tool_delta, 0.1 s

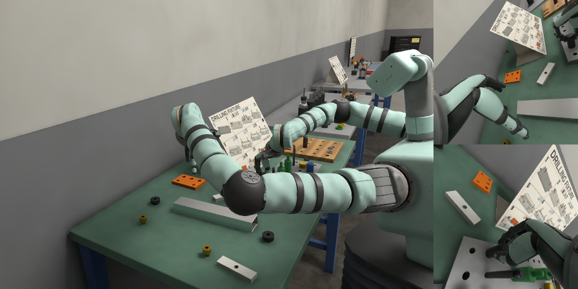R 149 512 1051, 3 100 1, -49 0 87, 14, tips 13 24 104, 20 49 105, 6 53 105. L -92 396 901, 0 100 0, 19 0 -98, 81, tips 13 10 103, 18 -89 104, 3 -90 105. Base. Camera 589, -1 34 94, 100 4 0

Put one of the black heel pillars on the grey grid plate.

R500500503500500500486t500512496i499495498m499493497
